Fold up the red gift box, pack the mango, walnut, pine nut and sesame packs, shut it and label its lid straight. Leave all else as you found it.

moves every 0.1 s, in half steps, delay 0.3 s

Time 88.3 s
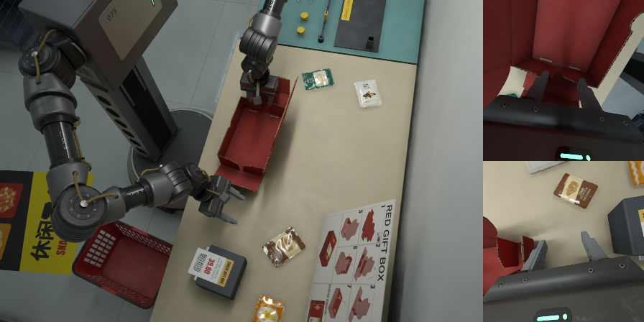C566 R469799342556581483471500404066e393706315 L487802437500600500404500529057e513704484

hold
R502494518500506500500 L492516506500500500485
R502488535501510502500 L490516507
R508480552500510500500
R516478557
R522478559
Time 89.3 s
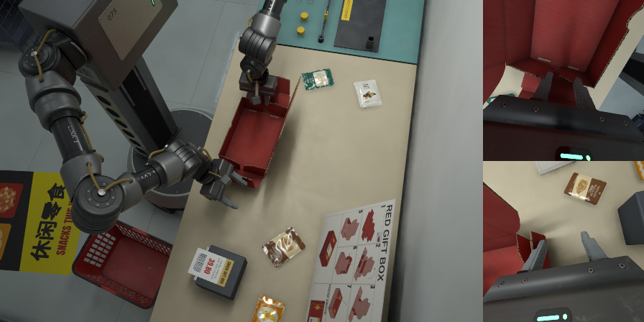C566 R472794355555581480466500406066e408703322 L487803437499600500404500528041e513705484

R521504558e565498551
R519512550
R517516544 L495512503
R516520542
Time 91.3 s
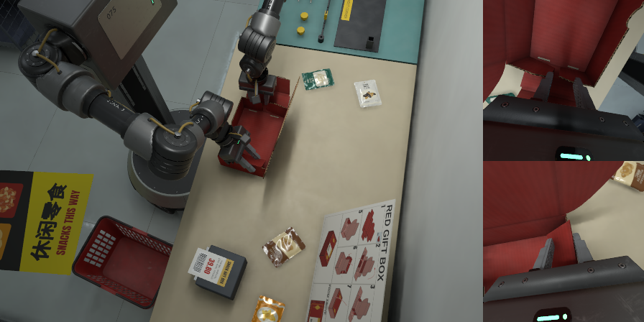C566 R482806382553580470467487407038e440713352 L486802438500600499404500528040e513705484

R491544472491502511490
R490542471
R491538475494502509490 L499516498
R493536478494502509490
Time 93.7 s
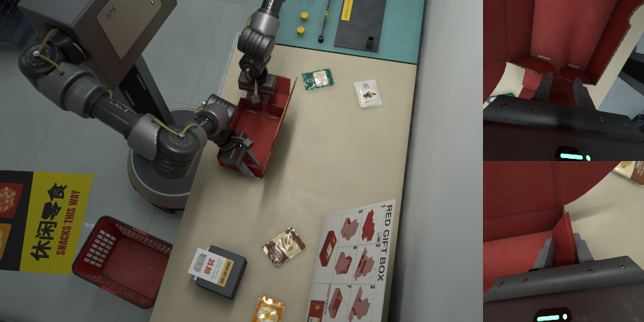C566 R481813379547581465466480408038e440719354 L486802438500600499404500528040e513705484

R500510486497496495508 L497516499502502499490
R499490484 L494518502
hold
R497496488497494495490
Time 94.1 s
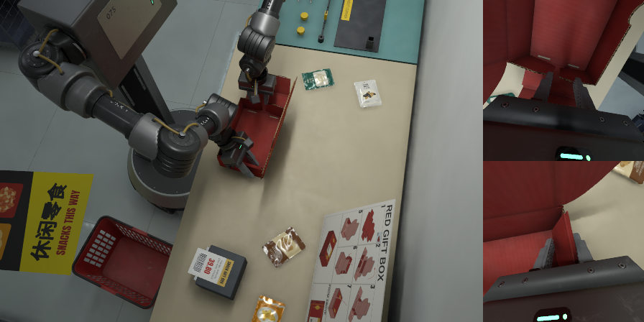C566 R480814379546582464465480409038e441719355 L486802438500600499404500528041e513705484

R497504492496494498490
R498506494497496499490 L498514508502500499500
hold
R499508496
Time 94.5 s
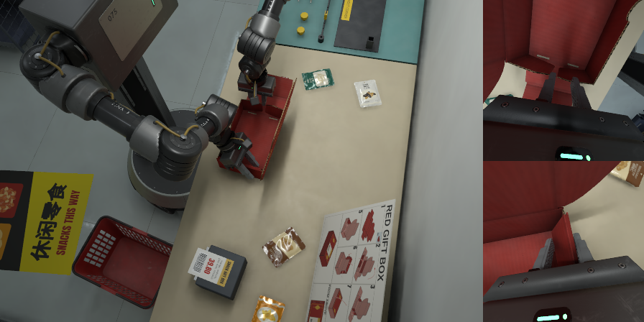C566 R480813378548580464465480409039e440719354 L485803437499600499404500529030e513705484

hold
R499510496
R501516497499494498490
R501522497498494497490
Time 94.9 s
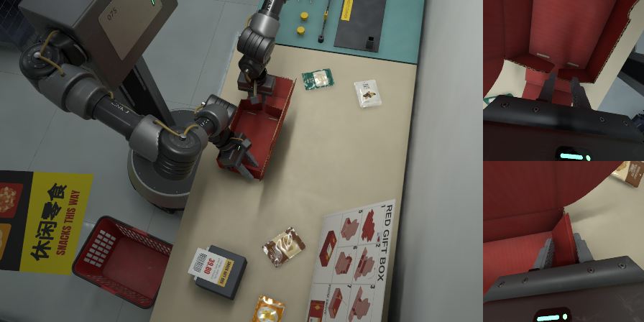C566 R480813377547580463464479409036e440719354 L485803437499600499404500529030e513705484

R503526498498494497490
R502532499498494497490
R503536501499494496490 L501516502
R503540501499494496490
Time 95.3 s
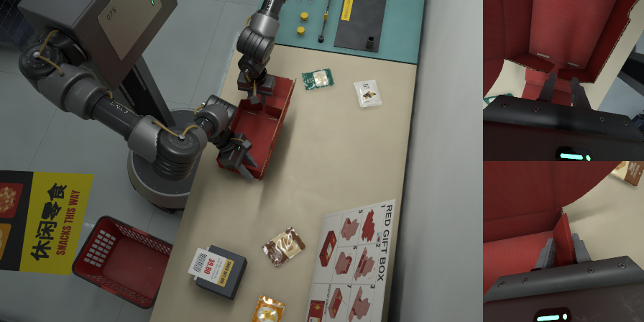C566 R480813377547581464465479409032e440719353 L485803438500600499404500528030e513705484

R503540501499494496490
R504538502498494494490
R506538501
hold
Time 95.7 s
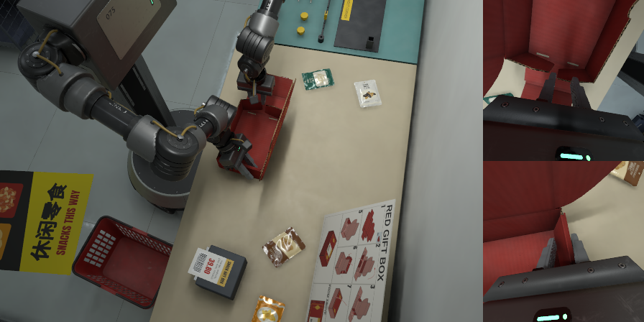C566 R479813377545581463465479409030e440719353 L485802438500600499404500529029e513705484

hold
R506526501501494490510
R505514497499494488505
R504500495
R503490491495496489477
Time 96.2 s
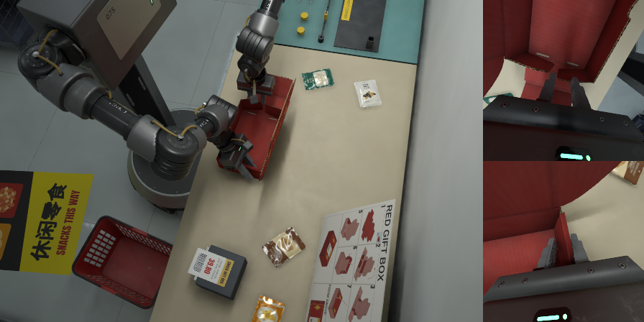C566 R479813377544582463465478409029e440719353 L485802438500600499404500529029e513705484

R503490491
R504496495
hold
R502502496497498495500
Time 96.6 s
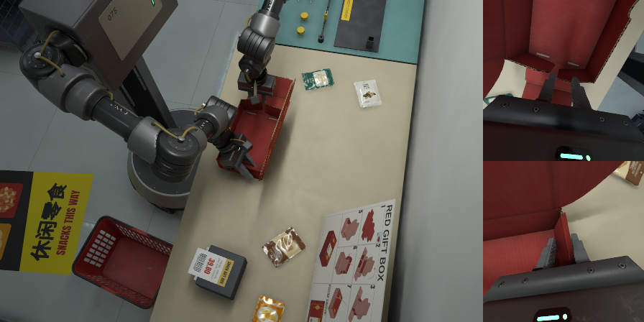C566 R479812376545582464466479408021e439718352 L485803438499600500404499529030e513705484

hold
hold
hold
R502502496498498497492
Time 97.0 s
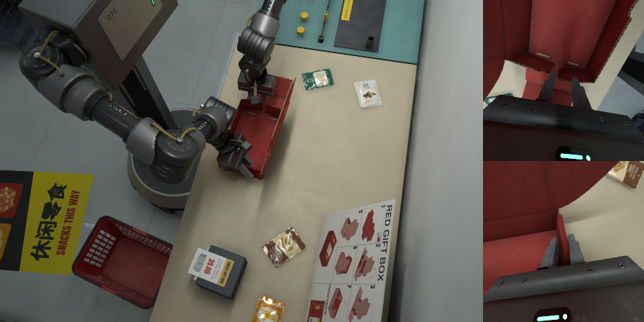C566 R479812376547581465466480408020e439718351 L485803438499600500404499529030e513705484

R502504496498498497504
hold
R502504496496498498504
R502506496
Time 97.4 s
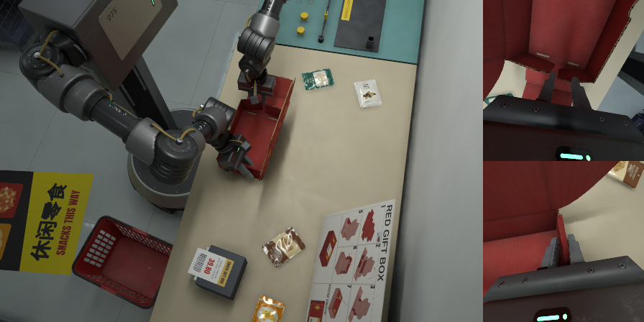C566 R479812376547581465466480408019e438718351 L485803438499600500404499529030e513705484

hold
R503510498
R503514498
R503520498
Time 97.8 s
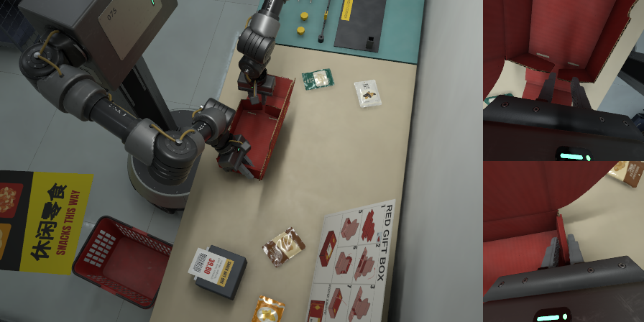C566 R479812376548581465466480408018e438718351 L485803438499600500404499529030e513705484

R502526496
R502532496
R502536496
R503538498
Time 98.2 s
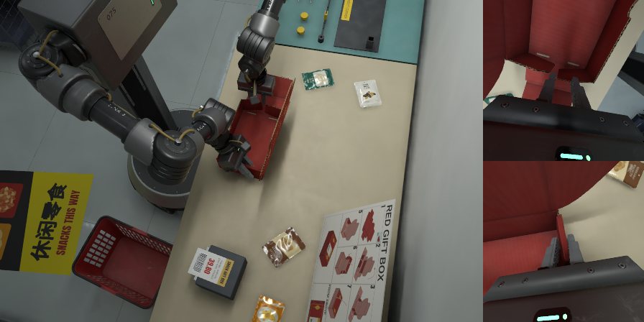C566 R479812376548581465466480408018e438718351 L485803438500600499404500529030e513705484

R503538498
hold
R505536497
R505534497
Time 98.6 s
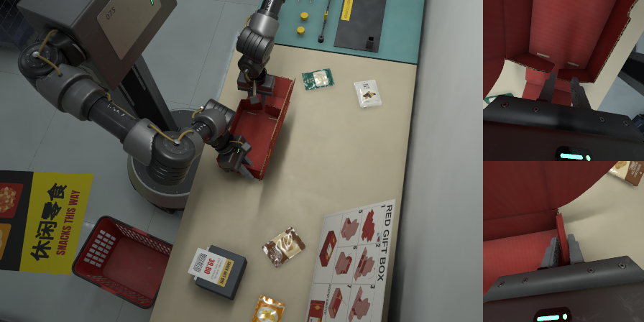C566 R479813376546582466466480408019e438718350 L485803438500600499404500529029e513705484

hold
hold
hold
R505532497494498492511
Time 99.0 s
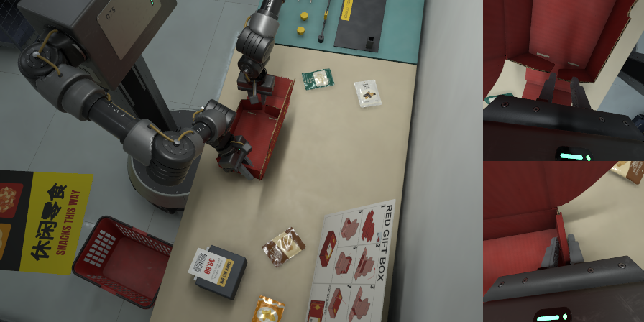C566 R479813376545582466466480408019e438719350 L485803438500600499404500529029e513705484

R505534497
hold
hold
hold
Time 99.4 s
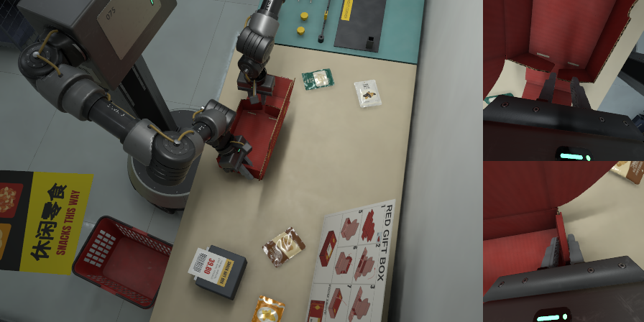C566 R479814376545583466467480408021e438719350 L485803438500600499404500528029e513705484

hold
R508530494
hold
R508532494
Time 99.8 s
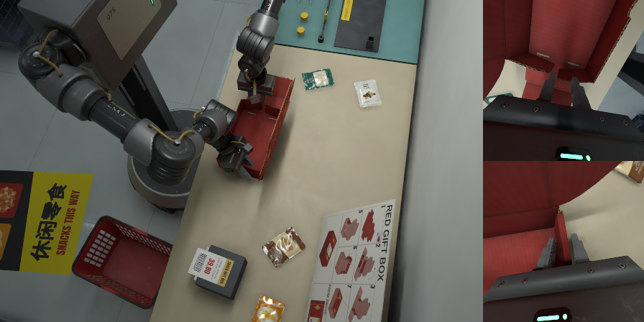C566 R479814376543584467468480407030e438718350 L485803438500600499404500528029e513705484

hold
hold
L500512500
L502498499502506499500
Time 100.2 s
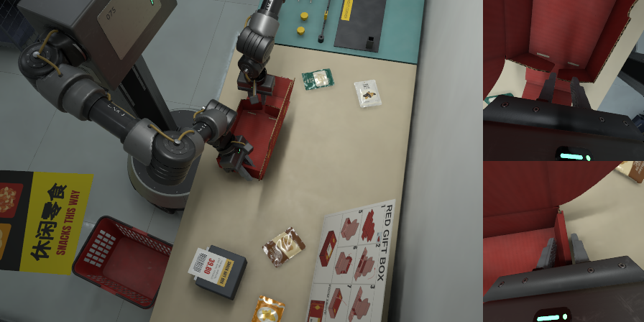C566 R479814376543584467468480407030e438718350 L485803438500600499404500528030e513705484

R508530494 L502482496502512499539
L509476489
L513478484
L518488483
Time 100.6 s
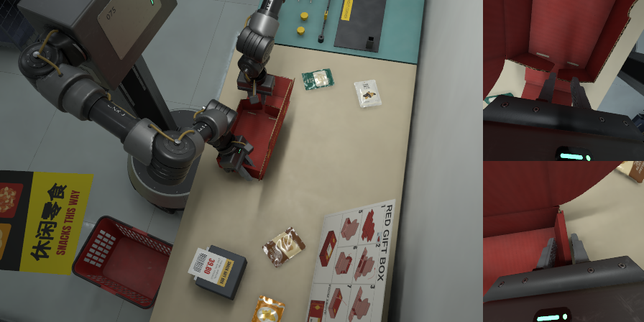C566 R479814376543584467468479407030e438718350 L485802438500600500405500530031e513704484

L519498485
L517506486
L512512490
L507514493
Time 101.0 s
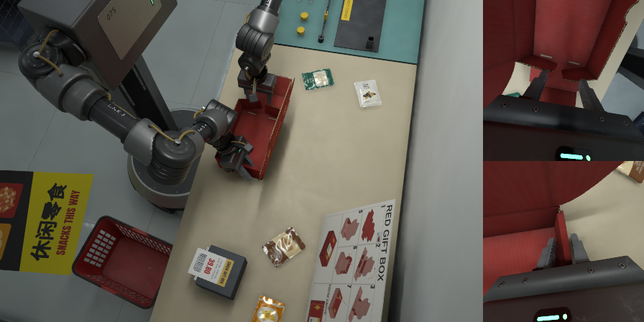C566 R479814376543584467468480407030e438718350 L487798436500600500406500533069e513701483

L505516497
L503518498
L503520498
L504520495
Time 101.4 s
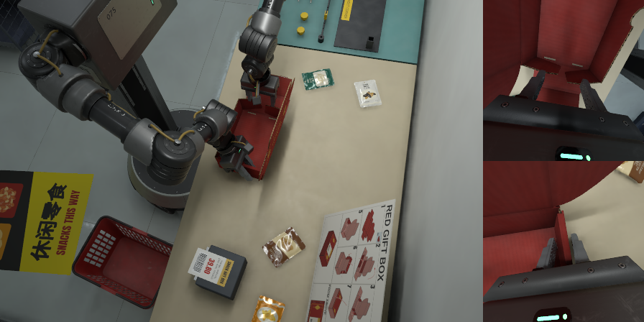C566 R479814376543584467468479407030e438718350 L488799435500600500406500533069e512703483

L505518497
L505518497
hold
hold
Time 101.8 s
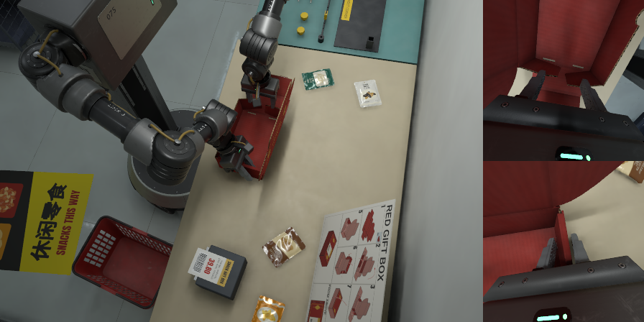C566 R479814376543584467469479407030e438718350 L488801435500600500406501534068e512704482

R507522496 L503518498501500502492
R508512497 L503520498501500502485
R508500497 L502522499
R508490497495502484485 L501524497
R505490497
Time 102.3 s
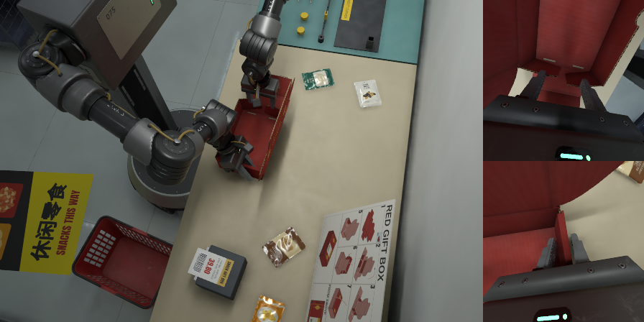C566 R479814376544584467468480407030e438718350 L488802435501600500406501534067e512704482

R505494497496500491500
hold
hold
R503504498
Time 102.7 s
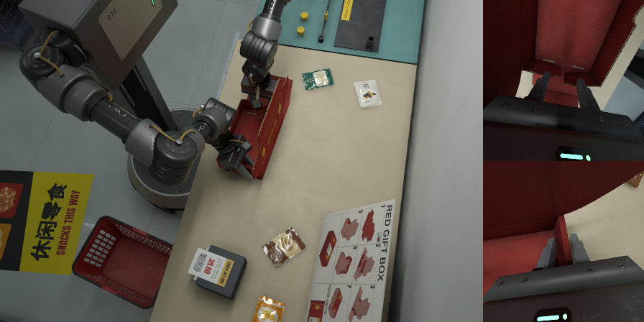C566 R479812376548581465467480408020e438718350 L488803435500600500406500534051e512705482

hold
hold
R503508498
R503514498e506504508
R503520498
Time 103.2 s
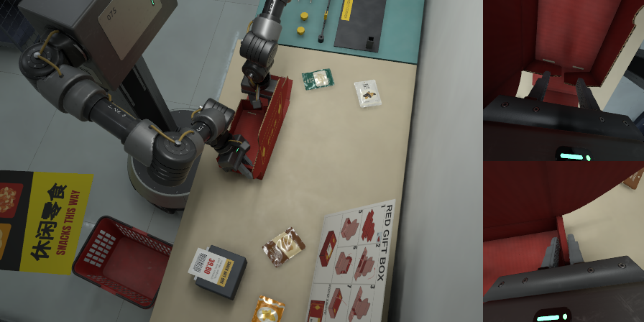C566 R479812376549580465467480408018e438718350 L488803434500600500406500534051e512705482

R503526498
R503532498
R503534498
R503536498
R505538497
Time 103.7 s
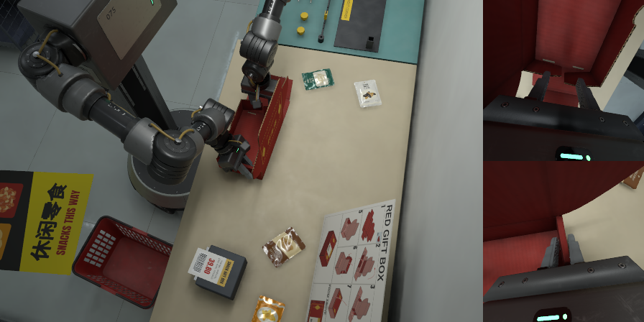C566 R479813376548580465466480408019e438718351 L488803434500600500406500534051e512705482

R505536497
hold
hold
R505504497500500500500
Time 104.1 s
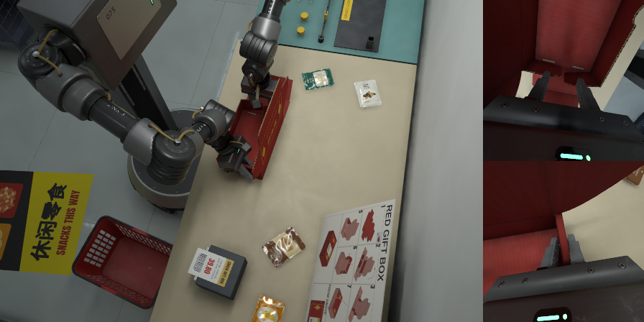C566 R479814376546582466467480408020e438719350 L488803434501600500406501534051e512705482

hold
hold
hold
hold
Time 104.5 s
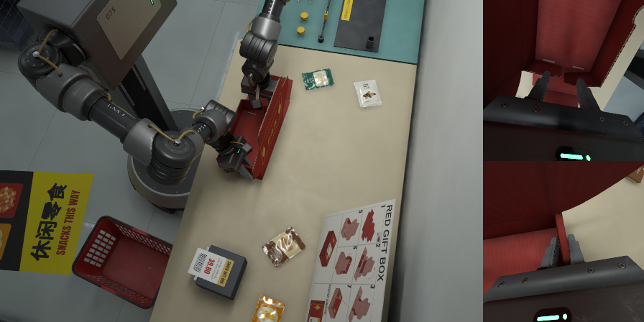C566 R479814376544583467467481408019e438718350 L488803434500600500406500534051e512705482

R502502499500500500500
hold
hold
hold
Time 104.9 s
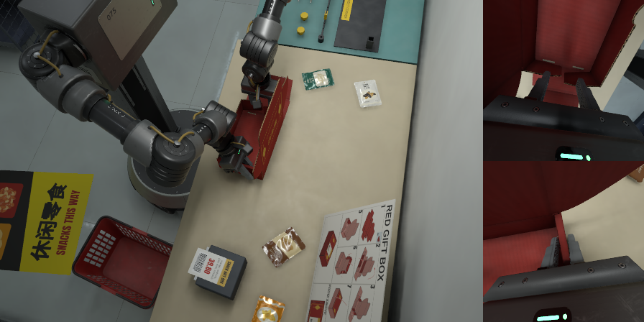C566 R479814376544583467467482408019e437718349 L488803434500600500406500534051e512705482

R503516498494498494514 L501514497498490501500
R505530497489498491500 L501514494500480500500
R505532497489498491500 L499516491500472500500
L498516489500470500500
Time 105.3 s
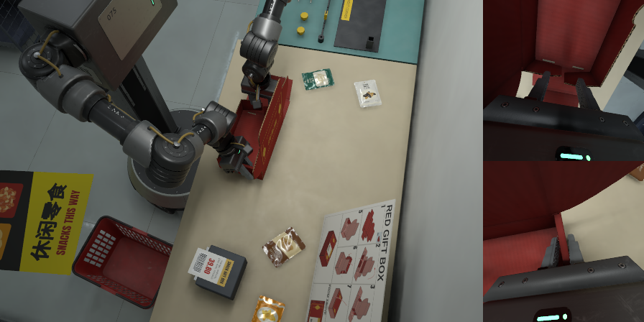C566 R479814376545583468467482407019e437718349 L488803434500600500405500532051e512705482

R503532498 L498516489499472503500
R505528497495502489504 L498516489498478501500
R505514497498502487500 L500516493500486500500
R506498498501502483500
